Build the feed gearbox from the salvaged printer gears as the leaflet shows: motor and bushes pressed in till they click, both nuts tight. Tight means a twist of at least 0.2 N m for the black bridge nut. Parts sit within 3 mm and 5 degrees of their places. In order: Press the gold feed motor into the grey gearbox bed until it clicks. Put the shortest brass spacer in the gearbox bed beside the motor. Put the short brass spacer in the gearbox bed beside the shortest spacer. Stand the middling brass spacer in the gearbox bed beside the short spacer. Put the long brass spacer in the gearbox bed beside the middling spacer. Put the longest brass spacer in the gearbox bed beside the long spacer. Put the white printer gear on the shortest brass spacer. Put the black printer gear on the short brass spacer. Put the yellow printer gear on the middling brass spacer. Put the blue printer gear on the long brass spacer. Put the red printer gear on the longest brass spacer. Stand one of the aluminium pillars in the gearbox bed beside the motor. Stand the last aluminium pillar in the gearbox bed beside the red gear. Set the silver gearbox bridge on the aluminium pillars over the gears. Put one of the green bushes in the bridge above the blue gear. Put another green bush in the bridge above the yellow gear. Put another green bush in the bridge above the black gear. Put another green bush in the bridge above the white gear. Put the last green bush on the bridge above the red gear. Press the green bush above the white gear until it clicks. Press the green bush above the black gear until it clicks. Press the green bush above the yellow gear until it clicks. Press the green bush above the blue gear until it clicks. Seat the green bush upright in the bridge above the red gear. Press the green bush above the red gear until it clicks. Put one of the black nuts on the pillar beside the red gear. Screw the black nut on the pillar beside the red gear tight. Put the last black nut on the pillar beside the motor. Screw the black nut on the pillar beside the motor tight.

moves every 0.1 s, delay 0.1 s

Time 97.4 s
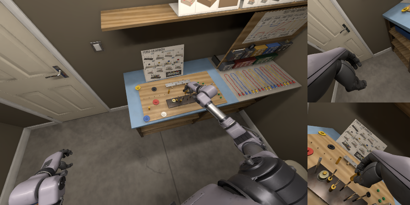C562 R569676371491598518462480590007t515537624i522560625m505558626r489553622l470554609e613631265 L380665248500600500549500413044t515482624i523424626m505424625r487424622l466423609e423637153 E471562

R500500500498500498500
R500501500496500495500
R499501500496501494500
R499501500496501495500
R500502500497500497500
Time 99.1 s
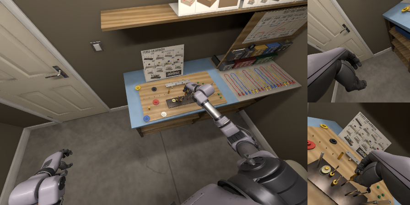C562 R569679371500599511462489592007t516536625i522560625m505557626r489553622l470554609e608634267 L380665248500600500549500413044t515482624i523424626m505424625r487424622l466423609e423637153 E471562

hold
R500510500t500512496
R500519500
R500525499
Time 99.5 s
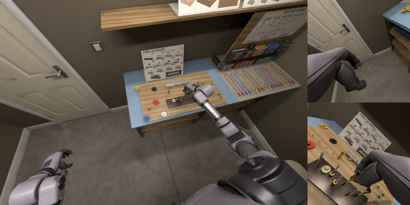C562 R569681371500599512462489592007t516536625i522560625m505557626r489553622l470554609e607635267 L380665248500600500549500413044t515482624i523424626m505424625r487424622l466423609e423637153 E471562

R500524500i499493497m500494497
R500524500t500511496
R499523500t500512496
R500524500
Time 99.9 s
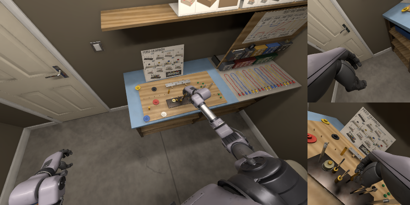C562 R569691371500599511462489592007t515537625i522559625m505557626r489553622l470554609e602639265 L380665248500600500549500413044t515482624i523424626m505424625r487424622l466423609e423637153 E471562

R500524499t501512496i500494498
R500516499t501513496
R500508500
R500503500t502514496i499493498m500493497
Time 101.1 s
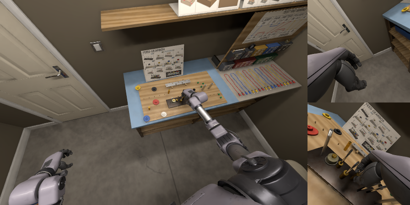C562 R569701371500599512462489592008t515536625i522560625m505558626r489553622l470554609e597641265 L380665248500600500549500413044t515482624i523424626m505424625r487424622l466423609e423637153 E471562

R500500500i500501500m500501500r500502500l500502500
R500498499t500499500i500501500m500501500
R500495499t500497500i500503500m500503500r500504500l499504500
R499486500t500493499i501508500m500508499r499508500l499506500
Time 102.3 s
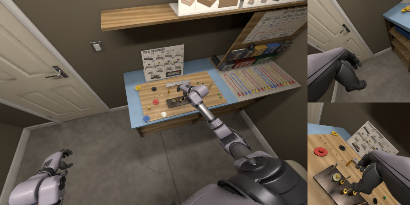C562 R554678366498599511451490586044t515518624i523577625m505576625r487576622l466576610e600639265 L380665248500600500549500413044t515482624i523424626m505424625r487424622l466423609e423637153 E471562

R447510483499488500500
R449509484499488500500
R449510484499488501500
R449509484499488501500
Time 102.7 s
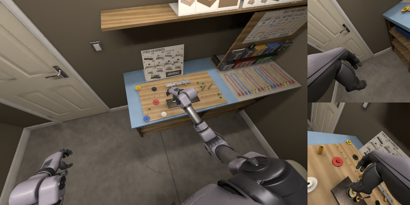C562 R533682359496600509437491577044t515518624i523577625m505576625r487576622l466576610e582647263 L380665248500600500549500413044t515482624i523424626m505424625r487424622l466423609e423637153 E471562

R450510484499488501500
R449509484499488501500
R449510484499488501500
R450509484499488501500
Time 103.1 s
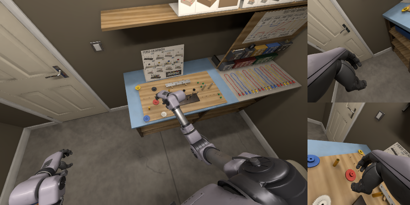C562 R511686352494600507424491565044t515518624i523577625m505576625r487576622l466576610e564650260 L380665248499600500549500413044t515482624i523424626m505424625r487424622l466423609e423637153 E471562

R451509484500488501500
R460507487500490501500
R470506490500493501500
R486503496
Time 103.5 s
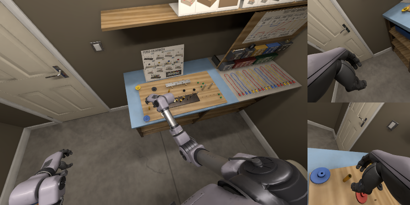C562 R493690346492600505415490552044t515518624i523577625m505576625r487576622l466576610e548649258 L380665248499600500549500413044t515482624i523424626m505424625r487424622l466423609e423637153 E471562

R495501498500499500500
hold
hold
R499512501t500501500i500499500m500498500r500498500l500499500
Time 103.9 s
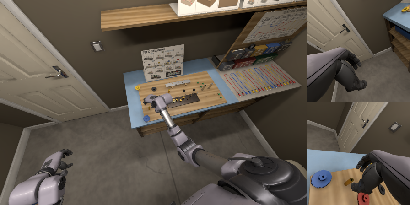C562 R491690345492600505414490551044t515518624i523577625m505576625r487576622l466576610e545649258 L380665248500600500549500413044t515482624i523424626m505424625r487424622l466423609e423637153 E471562

R499523502t500505500i500496500m500495500r500494500l501496500
R499526502
R499521502i500496500m500495500r500494500l501496500
R499515501t500504500i500496500m500496500l501496500
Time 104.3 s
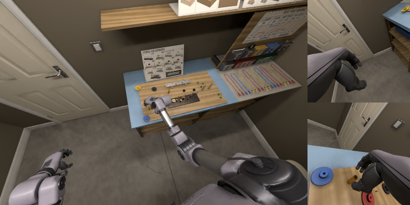C562 R490698346492600505414490551036t515522624i523573625m505572625r487571622l467573610e545649258 L380665248500600500549500413044t515482624i523424626m505424625r487424622l466423609e423637153 E471562

R499509501i500496500
R500505501i500499500m500499500
R500503501t501507499i500497500m500498500
R500501500t500499500i500501500m500500501
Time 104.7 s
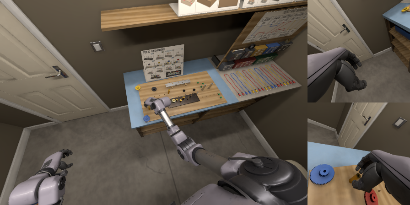C562 R490702347492600505414490551029t515525624i523570625m505569625r487568622l467570610e545648259 L380665248500600500549500413044t515482624i523424626m505424625r487424622l466423609e423637153 E471562

Rt501505499i500497500m500498500
Rt500497501i500499500m500501500
Ri500499500
Rt501505501i500497501m500496501r500504500l499506500
Rt501506501i500497500m500496501r499507501
Rt501507500i500497500r499507501
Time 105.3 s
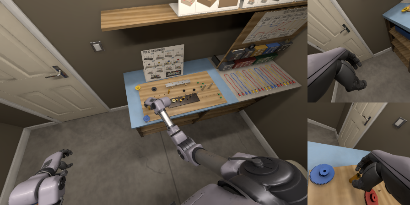C562 R490702346492600505414490551026t515526625i522568625m505568626r487569622l467570610e545648259 L380665248500600500549500413044t515482624i523424626m505424625r487424622l466423609e423637153 E471562

Rt501508500i500497500m500495500r499507501l499503500
Rt501508499i500497500m500495499r499507501
Ri500497500m500495499r499506500
Rt501504499i500497500m500494498r499506500l500501500
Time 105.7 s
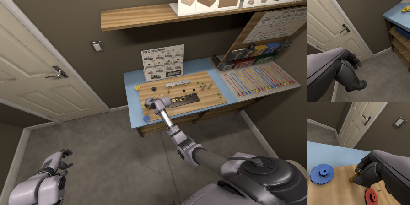C562 R490702346492600505414490551011t517536625i522564626m505562626r486578623l466576610e545648259 L380665248500600500549500413044t515482624i523424626m505424625r487424622l466423609e423637153 E471562

Rt501508498i500497500r500505499l500501500
Rt501510497i500497500r500505499
Rt501511497i500497500r500505499l500501500
Rt501511497r499506499
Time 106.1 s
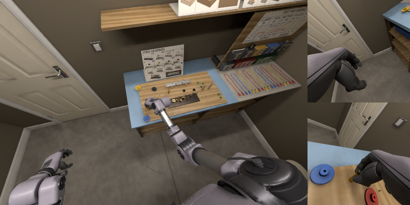C562 R490702346492600505414490551008t518538625i522562626m505559626r486585623l466577610e545648259 L380665248500600500549500413044t515482624i523424626m505424625r487424622l466423609e423637153 E471562

Rt501511497r499506499
Rt501509497i500495499l500501500
R500498500
R500488500
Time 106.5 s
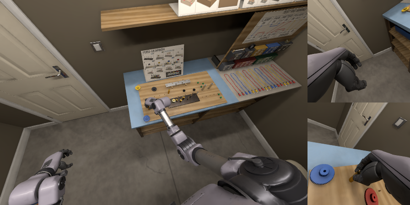C562 R490702346492600505414490551007t519540625i522563627m505560626r485592621l465578610e545648259 L380665248500600500549500413044t515482624i523424626m505424625r487424622l466423609e423637153 E471562

R503476501500501500500
R514469503500503500500
R528468506500505500500
R538470508501507501500
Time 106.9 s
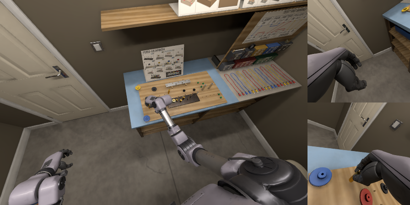C562 R492694347492599506415490552006t519540625i522563627m505560626r485592621l465579610e546649258 L380665248500600500549500413044t515482624i523424626m505424625r487424622l466423609e423637153 E471562

R541472510501509501500
R543474509501509501500
R545473510501509501500
R545473510502509501500
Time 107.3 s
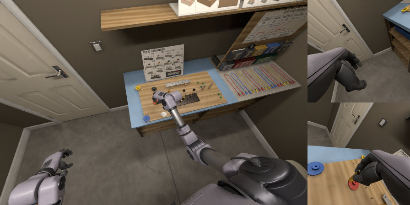C562 R508682351491599508422488562006t519540625i522563627m505560626r485592621l465579610e560650259 L380665248500600500549500413044t515482624i523424626m505424625r487424622l466423609e423637153 E471562

R544474510502509500500
R544474510501509501500
R544476510501509501500
R547482511501510501500
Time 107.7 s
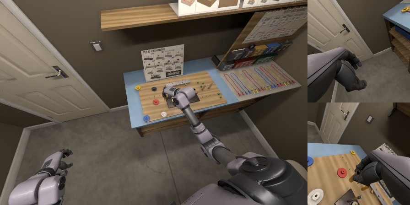C562 R526671355491599512431485571006t519540625i522563627m505560626r485592621l465579610e580648262 L380665248500600500549500413044t515482624i523424626m505424625r487424622l466423609e423637153 E471562

R549491511502510501500
R551499511502510502500
R551503511502510502500
R550505511502510502500
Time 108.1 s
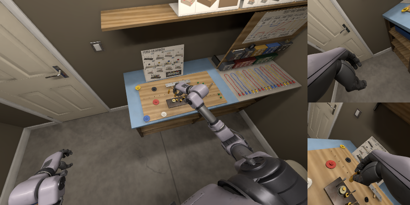C562 R547666359491598515442483580006t519540625i522563627m505560626r485592621l465579610e605638263 L380665248500600500549500413044t515482624i523424626m505424625r487424622l466423609e423637153 E471562

R551506512502511502500
R550510511502510502500
R548514511502510501500
R538514508501508501500
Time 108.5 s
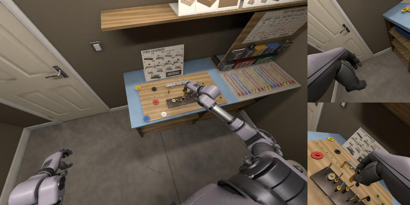C562 R567669364491598519455479587006t519540625i522563627m505560626r485592621l465579610e623623263 L380665248500600500549500413044t515482624i523424626m505424625r487424622l466423609e423637153 E471562

R527512506501506501500
R515507503
hold
hold
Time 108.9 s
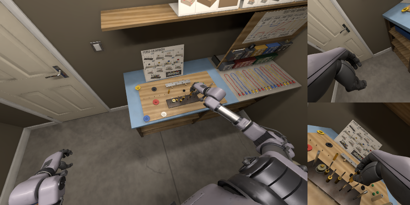C562 R579673367491597521463477590006t519540625i522563627m505560626r485592621l465579610e627618262 L380665248500600500549500413044t515482624i523424626m505424625r487424622l466423609e423637153 E471562

hold
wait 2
R499500500
hold
hold
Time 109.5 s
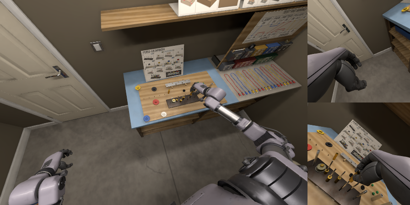C562 R580674367491597521463477590006t519540625i522563627m505560626r485592621l465579610e627619262 L380665248500600500549500413044t515482624i523424626m505424625r487424622l466423609e423637153 E471562

hold
R500502501500500501500
R501504502
R501505501
R500504501
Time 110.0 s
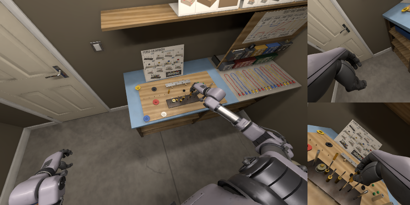C562 R580675367490597521463477590006t519540625i522563627m505560626r485592621l465579610e627619262 L380665248500600500549500413044t515482624i523424626m505424625r487424622l466423609e423637153 E471562

R499505500
R499505500
hold
hold
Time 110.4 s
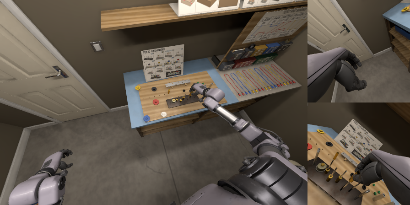C562 R579677367490597521463477590006t519540625i522563627m505560626r485592621l465579610e625622261 L380665248500600500549500413044t515482624i523424626m505424625r487424622l466423609e423637153 E471562

hold
R500510500
R500519500
R499525499
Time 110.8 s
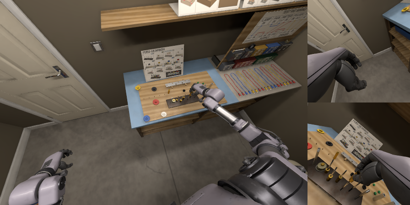C562 R580678367491597521463477590006t519540624i522563627m505560626r485592621l465579610e624623261 L380665248500600500549500413044t515482624i523424626m505424625r487424622l466423609e423637153 E471562

R500524500
R500525499
R499525499
R499525499
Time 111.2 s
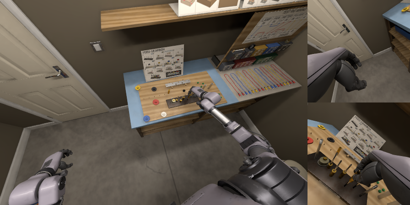C562 R580688368490597521463477590006t519540624i522563627m505560626r485592621l465579610e617630260 L380665248500600500549500413044t515482624i523424626m505424625r487424622l466423609e423637153 E471562

R499523499
R500517499
R500509499
R500504499
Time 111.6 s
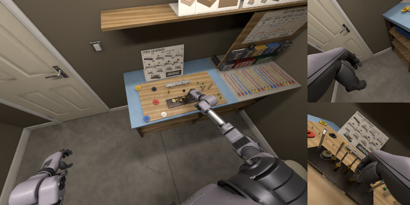C562 R579697368490597521463477590006t519540624i522563627m505561626r485592621l465579610e612635259 L380665248500600500549500413044t515482624i523424626m505424625r487424622l466423609e423637153 E471562

hold
hold
hold
R499501499t499499500i500497499m500498499
Rt500499500i500499500m500499500
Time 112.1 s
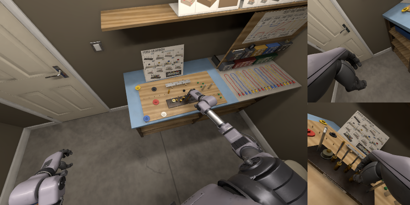C562 R580698368490597521463477590006t519540624i522563627m505561626r485592621l465579610e611635259 L380665248500600500549500413044t515482624i523424626m505424625r487424622l466423609e423637153 E471562

Ri500501500m500501500r500501500l500501500
hold
R500499499t501500500i500502500m500501500r500502500l500502500
R500495499t500499500r500502500l500502500
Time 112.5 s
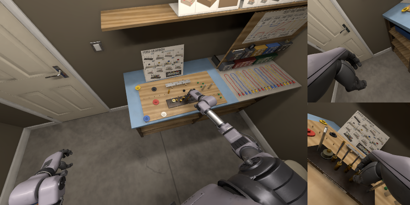C562 R579698367490597521463477590010t519539625i522564627m505563627r485593621l465579610e611635259 L380665248500600500549500413044t515482624i523424626m505424625r487424622l466423609e423637153 E471562

R500486500t500495500i500505499m500504499r500505500l499505500
R500475500t498490500m500507498r499508500l499505500
R499462501t497487500i501506499m500510498r499508500l499507499
R495456503499501500500t497486500i501507499m500510499r499507500l498508498
